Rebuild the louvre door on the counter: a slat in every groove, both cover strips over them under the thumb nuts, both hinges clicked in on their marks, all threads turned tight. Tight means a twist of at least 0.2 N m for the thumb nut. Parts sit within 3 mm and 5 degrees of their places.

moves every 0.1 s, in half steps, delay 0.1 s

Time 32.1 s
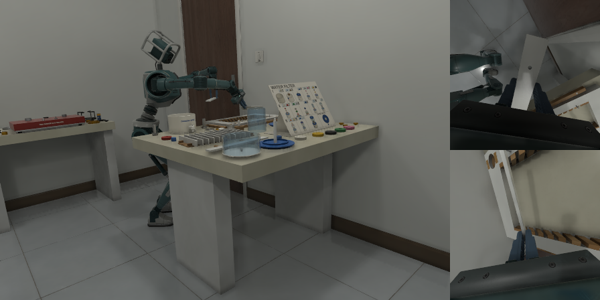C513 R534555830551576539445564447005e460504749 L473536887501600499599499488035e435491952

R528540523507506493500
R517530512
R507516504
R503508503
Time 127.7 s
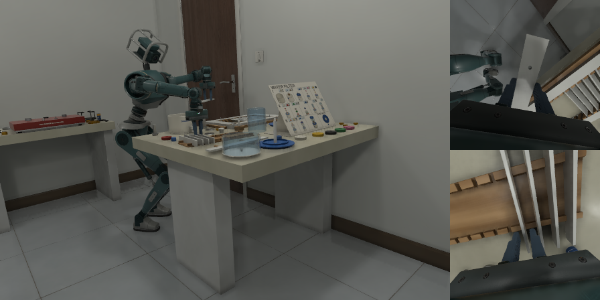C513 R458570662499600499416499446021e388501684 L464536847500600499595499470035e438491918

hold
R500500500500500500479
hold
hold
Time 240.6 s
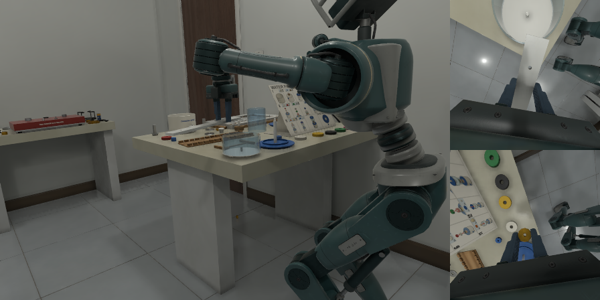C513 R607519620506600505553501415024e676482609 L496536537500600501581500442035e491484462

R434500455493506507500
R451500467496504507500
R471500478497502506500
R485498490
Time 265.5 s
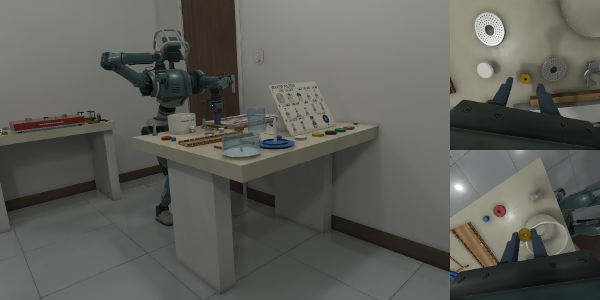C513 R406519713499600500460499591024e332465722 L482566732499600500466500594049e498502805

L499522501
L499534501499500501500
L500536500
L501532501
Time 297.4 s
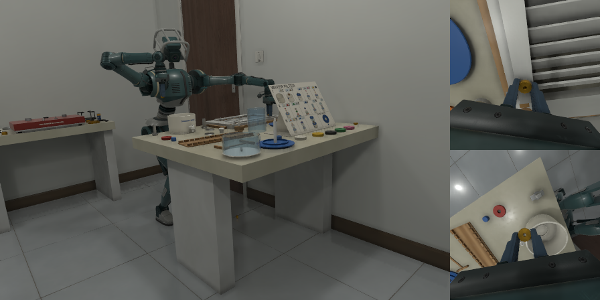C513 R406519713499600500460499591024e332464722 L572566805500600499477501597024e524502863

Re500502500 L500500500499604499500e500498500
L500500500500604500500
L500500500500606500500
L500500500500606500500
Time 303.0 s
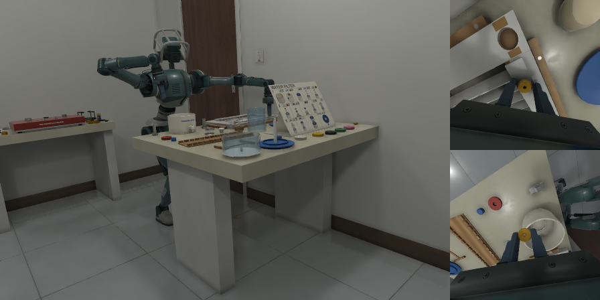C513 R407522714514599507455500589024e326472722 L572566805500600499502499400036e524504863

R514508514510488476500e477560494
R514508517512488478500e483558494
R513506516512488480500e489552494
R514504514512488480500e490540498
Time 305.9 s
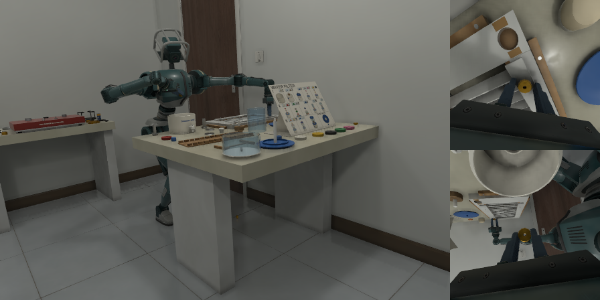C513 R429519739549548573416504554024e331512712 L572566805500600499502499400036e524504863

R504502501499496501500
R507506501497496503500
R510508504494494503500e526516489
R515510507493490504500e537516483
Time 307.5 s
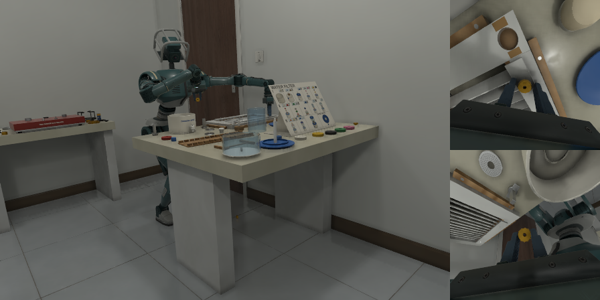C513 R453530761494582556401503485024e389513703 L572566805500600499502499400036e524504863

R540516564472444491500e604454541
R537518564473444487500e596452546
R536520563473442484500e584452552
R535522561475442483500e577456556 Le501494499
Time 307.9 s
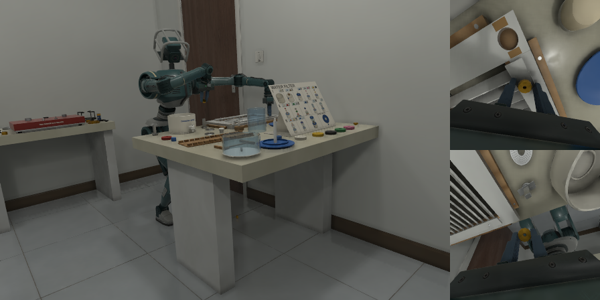C513 R461534774481593532416502446024e412504711 L572566805500600499502499400036e524504863

R533524560478440480500e567460557
R533528557480440477500e555466553
R532532550483442474500e542472546
R529530541488450476500e531478537
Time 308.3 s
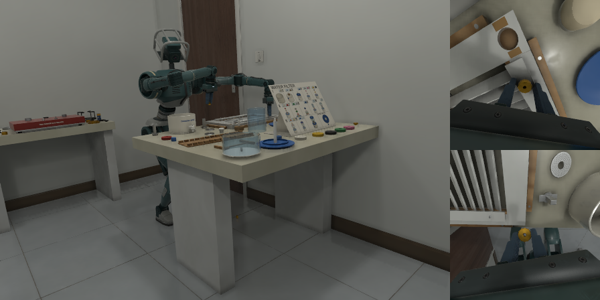C513 R469540786486599509447500415024e426495723 L572566805500600499502499400036e524503863

R524524530490458479500e518482524
R520518517493468484500e511484517
R514512509496480490500e504490507
R507506504497490494500e503494506
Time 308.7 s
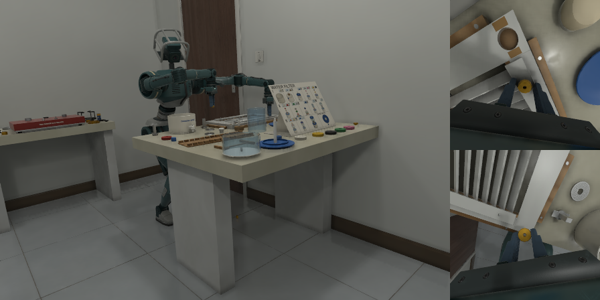C513 R473545791498600500473500404024e431491730 L572566805500600499502499400036e524503863

hold
hold
hold
R500500500
R501500501501500499500 L500494500
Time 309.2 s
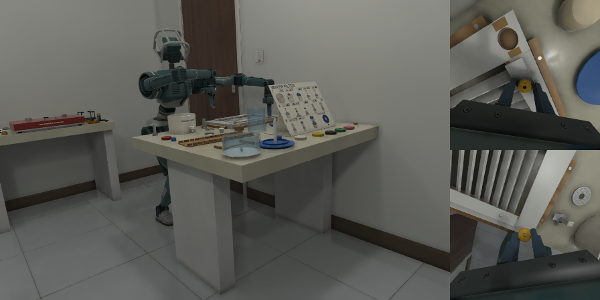C513 R474545792500600499476499403024e431490730 L572566805500600499502499400036e524503863

R504502504501496496500 L500480500
R510504510500492492500 L500460500
R515508519499486484500 L500434500
R521510524499482479500 L500416500
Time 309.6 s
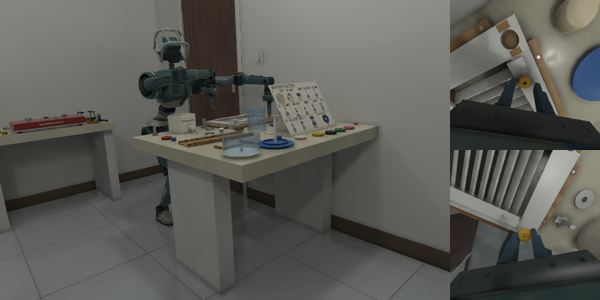C513 R475546793504600500479501402024e432490730 L572560805500600499502499400036e524502863

R524512527499478476500 L499414499
R527512530500476475500 L499430499e496468499
R527512530499476473500 L500450500e496470499
R527514530499476473500 L500470500e497482497
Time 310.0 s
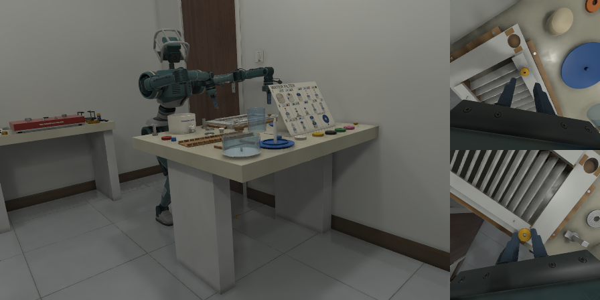C513 R481548799522598501496502400024e433491732 L572544804500600499501499400036e524495863

R528522529499476473500 L500486500
R528526529499478476500 L500494500
R522532526499484482500
R517532520500488486500
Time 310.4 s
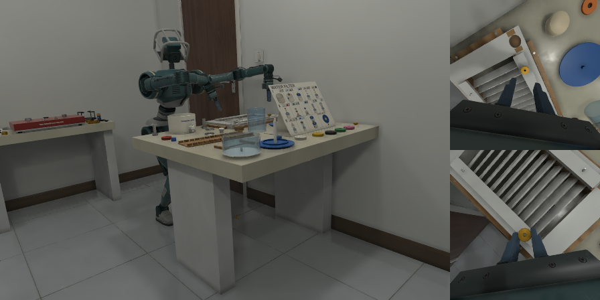C513 R486553805538592505513501401024e435493734 L572541805500600499501499400036e524493863

R511528509
R506520503500498497500
R503512500
hold
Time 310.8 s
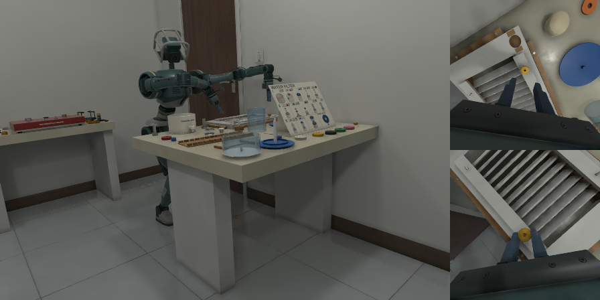C513 R488558807542590507517500401024e436497735 L572541805500600499501499400036e524493863

hold
R500500500
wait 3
R494508497
R489516497500498500500
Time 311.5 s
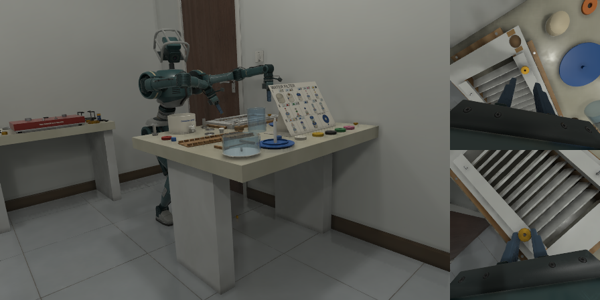C513 R488559807542590507517500401024e436497735 L572541805500600499501499400036e524493863

R489522497
R492522500
R494520500
R497516500
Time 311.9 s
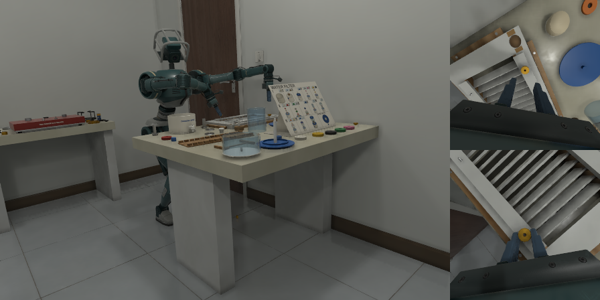C513 R486563807542590507517500402024e435499734 L572541805500600499501499400036e524493863

R500512500
R500510500
hold
hold
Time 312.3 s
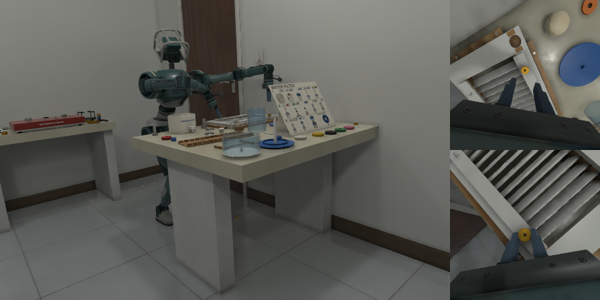C513 R486565806542590507517500402024e436501734 L572541805500600499501499400036e524493863

hold
R500500500
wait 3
R500500500500500500510
R500500500500500500509
hold
hold
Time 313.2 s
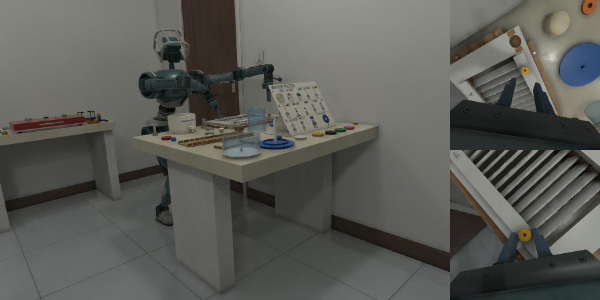C513 R486565806542590507517500402033e435501734 L572541805500600499501499400036e524493863

R500500500499500501500
R500502500499500507500
R500504500497500514500
R500504500495500524500
R501504501494500531500
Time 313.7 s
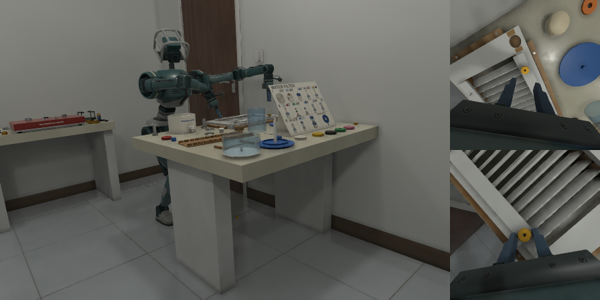C513 R486566806536593506517499402033e436500735 L572541805500600499501499400036e524493863

R501502501494500537500
R500502500495500535500
R497502500495500532500
R499500501497500525500
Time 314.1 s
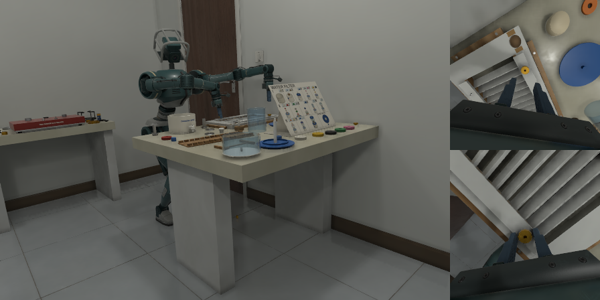C513 R486566806512599502517500402033e440500742 L572541805500600499501499400036e524493863

R499500501497500517500
R500500500498500510500
hold
R501500499499500501500
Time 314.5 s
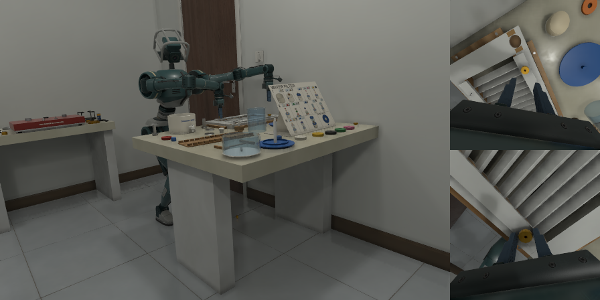C513 R486566807500600500518500402033e442501746 L572541805500600499501499400036e524493863

hold
hold
R500500500500532500467
R500500500500566500500
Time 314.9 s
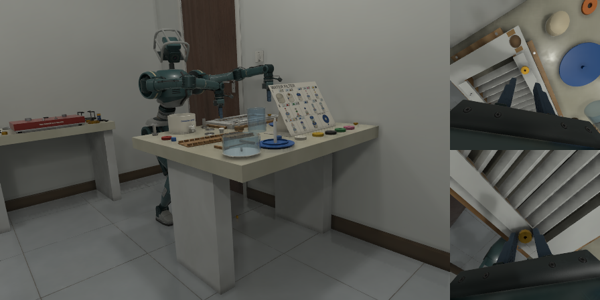C513 R486566806500600499516500401033e442501747 L572541805500600499501499400036e524493863

R500500500500594500500
R500500500500606500500
R500500500500612500500
R500500500500614500500
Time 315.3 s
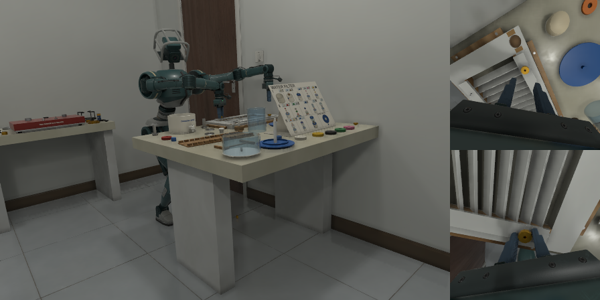C513 R486566806500600499450499414026e442501747 L572541805500600499501499400036e524493863

R500500500500614500500
R500502500500614500500
R500502500500616500500
R500502500500616500500
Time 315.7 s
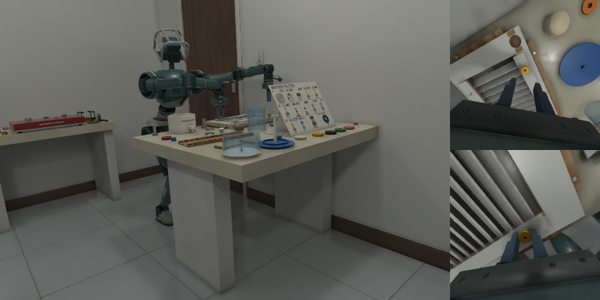C513 R486566806500600499401500488025e442500747 L572541805500600499501499400036e524493863

R500502500500614500500
R500502500500614500500
R500502500500614500500
R499502501500616500500
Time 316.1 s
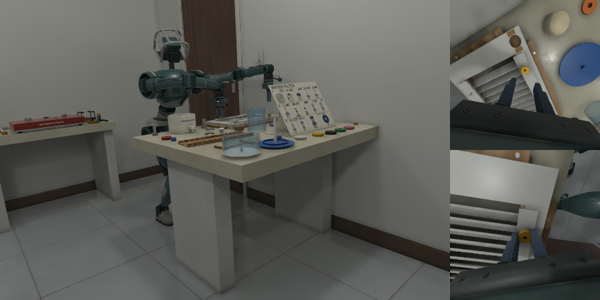C513 R486566806500600499417500556025e442499747 L572541805500600499501499400036e524493863

R499502501500616500500
R499502501500614500500
R499502501500614500500
R499502501500614500500
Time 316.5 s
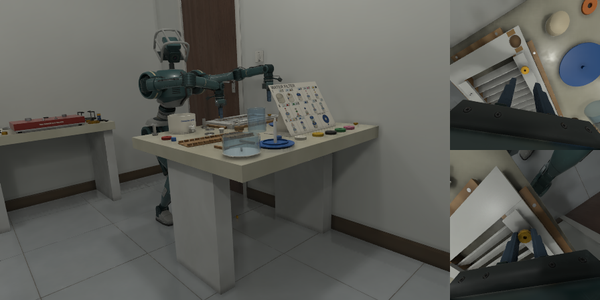C513 R486566806500600499496501600025e443498747 L572541805500600499501499400036e524493863

R499502501500616500500
R499502501500614500500
R499502501500614500500
R499502501500614500500
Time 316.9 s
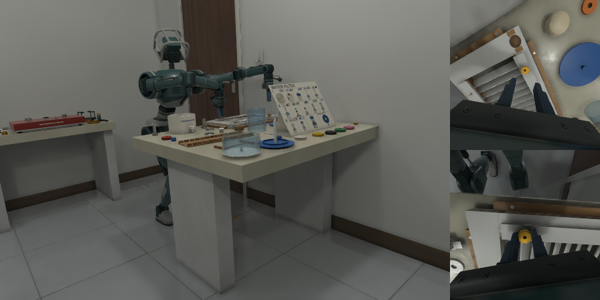C513 R486566806500600499563501578025e443497747 L572541805500600499501499400036e524493863

R499502501500616500500
R499502501500614500500
R499502501500602500500
R500502503500578500510
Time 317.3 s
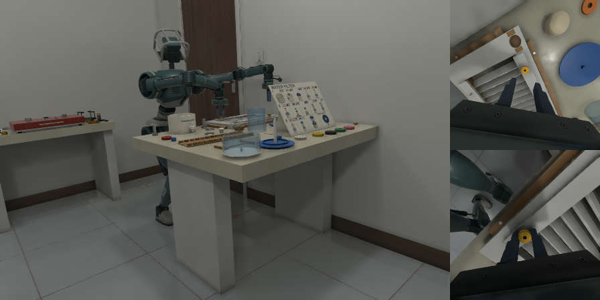C513 R486566806500600499600500508025e443495748 L572541805500600499501499400036e524493863

R500502503500520500508
R500500500500460500500
R500498497500418500500
R501500499500400500500
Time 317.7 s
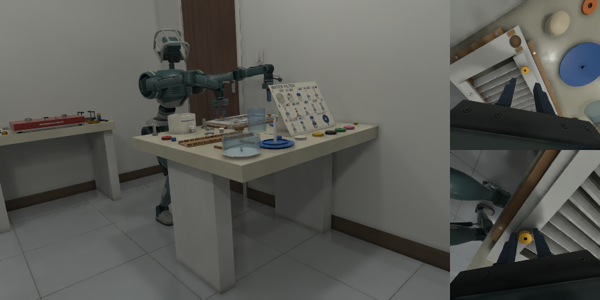C513 R486567807500600499600501506033e443495748 L572541805500600499501499400036e524493863

R500500500500394500500
R500500500500392500500
R500500500500392500500
R500500500500392500500
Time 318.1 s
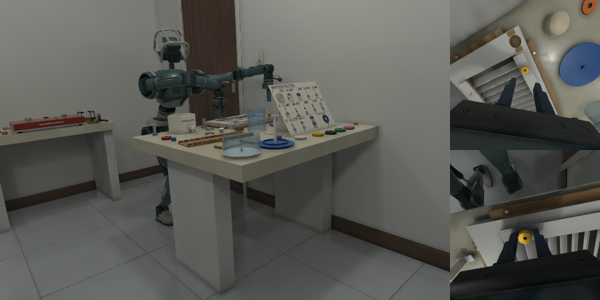C513 R486567806499600499568501573033e443497748 L572541805500600499501499400036e524493863

R500500500500392500500
R500500500500392500500
R500500500501392499500
R500500500501392499500
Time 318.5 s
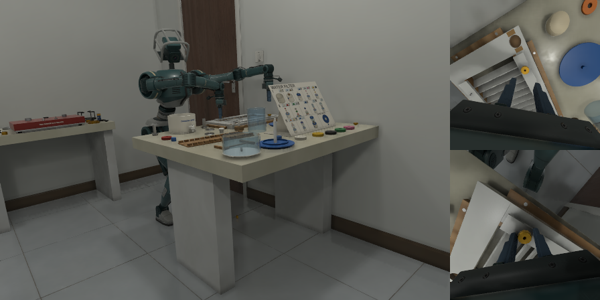C513 R486567807500600499497501600033e443498748 L572541805500600499501499400036e524493863

R500500500500392500500
R500500500500392500500
R500500500500392500500
R500500500500392500500
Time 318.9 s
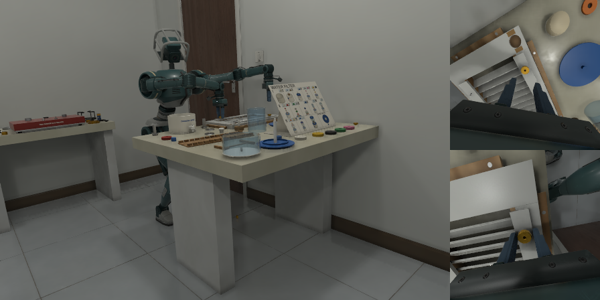C513 R486567806500600500428500569033e442499747 L572541805500600499501499400036e524493863

R500500500500392500500
R500500500500392500500
R500500500500392500500
R500500500500392500500
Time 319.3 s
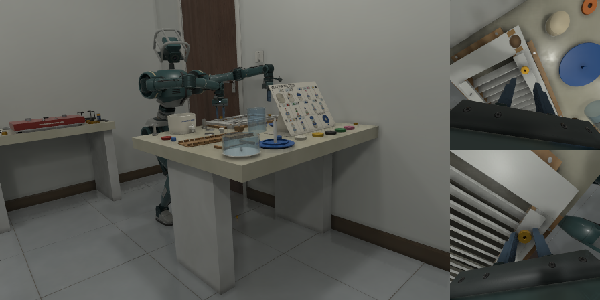C513 R486567806499600500400499499033e442500747 L572541805500600499501499400036e524493863

R500500500500392500500
R500500500500392500500
R500500500500392500500
R500502500500394500500
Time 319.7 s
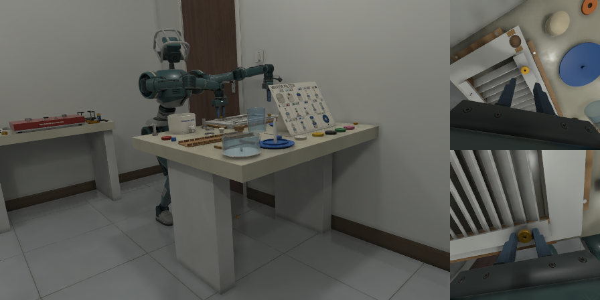C513 R486567806499600499430499429033e442501747 L572541805500600499501499400036e524493863

R500500500500394500500
R500500500500392500500
R500500500500392500500
R500500500500394500500
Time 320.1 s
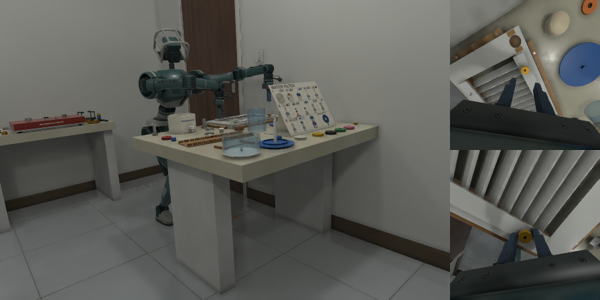C513 R486567807499600499499499400033e442501747 L572541805500600499501499400036e524493863

R500500500500406500500
R500500500500422500500
R500500500500452500500
hold
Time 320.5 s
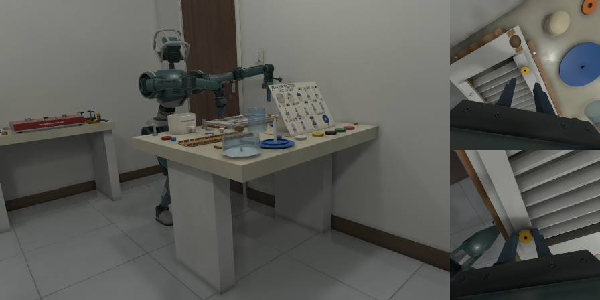C513 R486567807499600499558500418033e442502747 L572541805500600499501499400036e524493863

hold
hold
R500500500500530500467
R500500500500562500500
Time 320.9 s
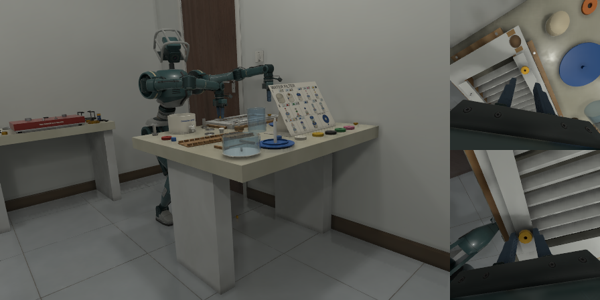C513 R486567807499600499559500419031e442502747 L572541805500600499501499400036e524493863

R500500500500588500500
R499500501500600500500
R499500501500606500500
R499500501500608500500
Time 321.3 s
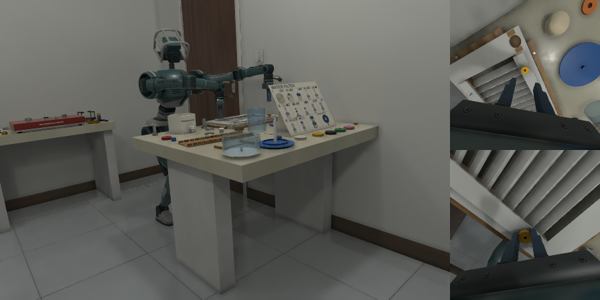C513 R486567806500600499499499400024e442501747 L572541805500600499501499400036e524493863

R499500501500608500500
R499500501500608500500
R499500501500608500500
R499500501500608500500
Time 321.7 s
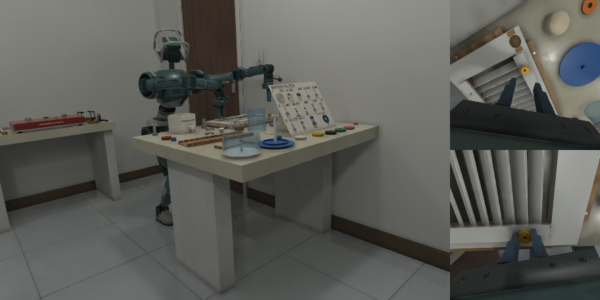C513 R486567806500600499429499429024e442501747 L572541805500600499501499400036e524493863

R499500501500608500500
R499500501500604500500
R499500501500580500500
R499500501500554500500
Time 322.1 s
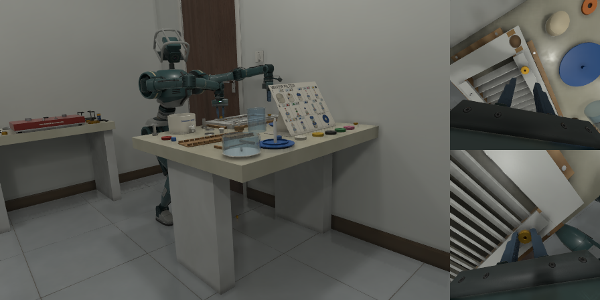C513 R486567806500600499400500496024e442500747 L572541805500600499501499400036e524493863

R499500501500538500500
R499500501500534500500
R499500501500536500500
R499500501500540500500
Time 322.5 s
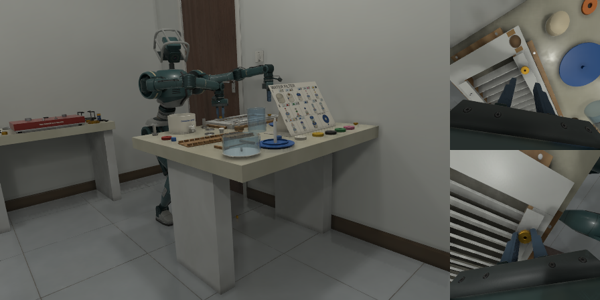C513 R486567806500600499403500525024e442500747 L572541805500600499501499400036e524493863

R499500501500564500500
R499500501500590500500
R499500501500604500500
R499500501500608500500
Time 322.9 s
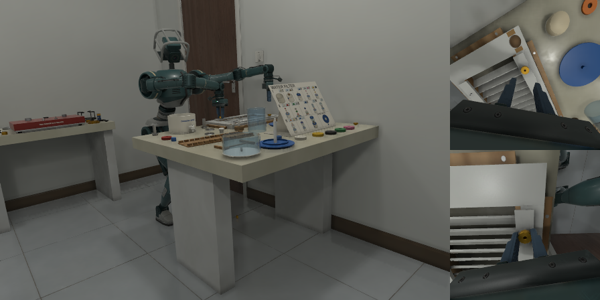C513 R486567806500600499428500570024e442499747 L572541805500600499501499400036e524493863

R499500501501608501500
R499500501501608501500
R499500501500608500500
R499500501500608500500
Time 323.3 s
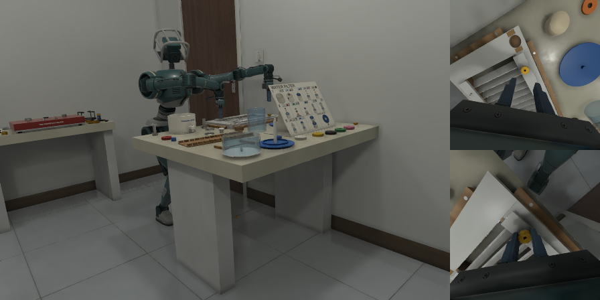C513 R486567806500600499498500600024e442499747 L572541805500600499501499400036e524493863

R499500501500608500500
R499500501500608500500
R499500501500606500500
R499500501501608501500
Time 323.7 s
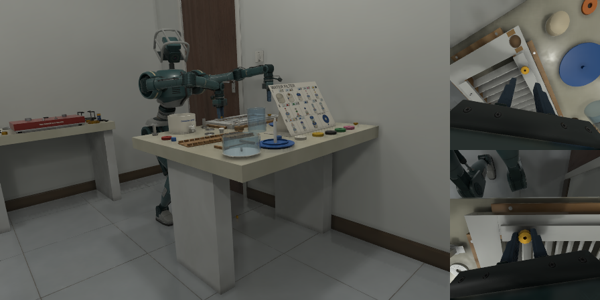C513 R486567806500600499568501573024e443497747 L572541805500600499501499400036e524493863

R499500501501608501500
R499500501500606500500
R499500501500596500500
R499498501500572500510
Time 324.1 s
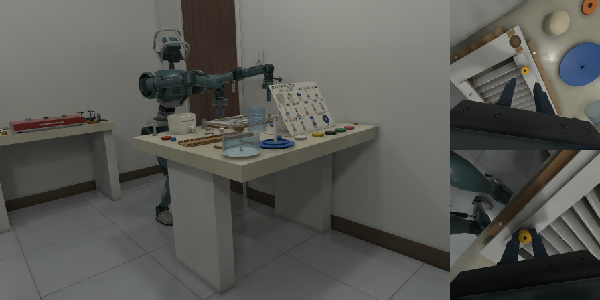C513 R486567806500600499600500506024e443496748 L572541805500600499501499400036e524493863

R499498501500516500509
R500500500500458500500
R501502499500418500500
R501500499500400500500
